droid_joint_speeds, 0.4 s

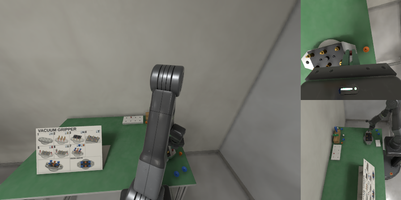R joints 27 35 114 15 17 -31, 385 -215 932, 25 -4 -97, -17 -99 0, 8. Torso joints 533. Base. Camera -78 -9 1601, 87 -7 -49, -8 -100 0

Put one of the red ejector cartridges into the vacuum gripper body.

[0.01, 0.05, 0.00, 0.06, -0.05, -0.07, 1.00, 0.000, 0.000, 0.000, 0.000]
